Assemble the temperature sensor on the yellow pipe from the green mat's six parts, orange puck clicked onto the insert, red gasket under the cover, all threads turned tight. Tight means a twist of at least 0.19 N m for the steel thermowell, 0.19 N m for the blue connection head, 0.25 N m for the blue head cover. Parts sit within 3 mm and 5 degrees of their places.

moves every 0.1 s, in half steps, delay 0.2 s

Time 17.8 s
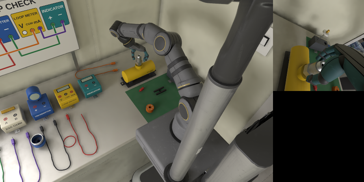C550 R505687461501600500600499501045t512510605i517568605m504568606e531618405

R500512500500440500500
R499506498500422500500
R499502498500398500500
R499500498500376500500e559424458
R499500498500364500500
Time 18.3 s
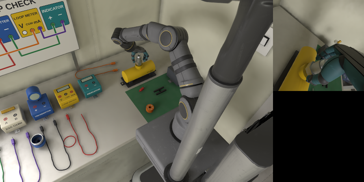C550 R505689461500600500590499543045t512510605i517568605m504568606e536609401

R499500496500360500500
R499500496500360500500
R500500493500358500500e573458460
R501502494498358501500
R501502494498362501500e591496497
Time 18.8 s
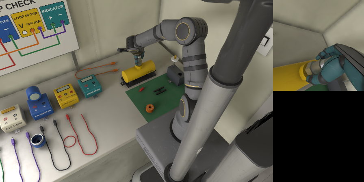C550 R505690461501600500519500598045t512510605i517568605m504568606e549596392

R502502496498370501500
R501500502501378502500
R502496506502382503500
R503490508502382506500
R506488508502376506500
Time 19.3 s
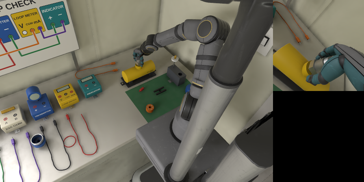C550 R505692459503600499430503571045t512510605i517568605m504568606e571602396

R507488507499368506500e580692556
R506494505499362506500e513672560
R504500502498358504500e459632556
R503504500497356502500
R503504498496358501500t500501500i500499500m500498500
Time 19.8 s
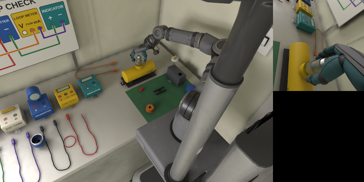C550 R506690460501600502401501489045t512510605i517568605m504568606e586635408

R502504499496372501500t500505500i500495500m500495500
R500502497496394501500m500495500
R500502497497428500500t500505500i500495500m500497500
R500500497497460500500t500504500i500495500m500500499
Rt500504500i500495500
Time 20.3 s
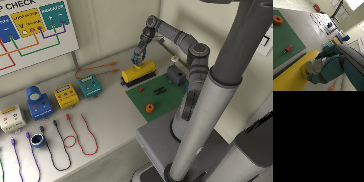C550 R506691460500600500432500426037t512514605i517564605m504564606e564643416

R502500499500494500500t500504500i501500500
R502500499t500505500i500501500
Rt500505500
Rt500501499i500497499
R500498500500506500500t501505499i500493499m500499500
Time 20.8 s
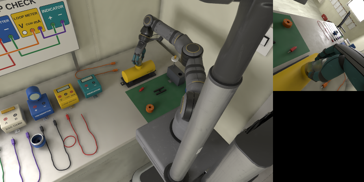C550 R506691460499600500438500421032t512519605i517563606m504565605e561643416

R500500500500528500500t501510498i500491499m500497500e538502495
R500500500500556500500t501512497i500491498
R500500500500594500500t501512497i500490498m500497499e610496478
R499500498500624500500t502512497m500497499
R497500500500642500500i499490498
R497500500500650503500
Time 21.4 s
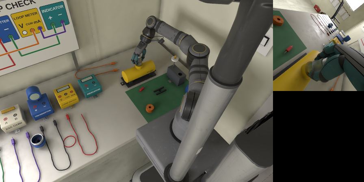C550 R506691460501600500417501445028t512521604i518561605m504563605e575642413

R497500500501650504500e566386438
R497502500501646504500
R497502500501636504500
R497506500500624503500
R500506500500616503500
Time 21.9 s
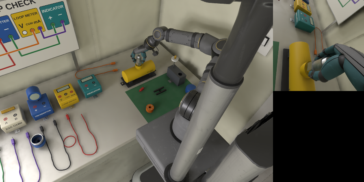C550 R505691460502600500409502541028t513520604i518561605m504562604e585619402

R501502502500612503500
R502494506502612503500
R502492506502620503500
R501492509503634500500
R501494509504646499500
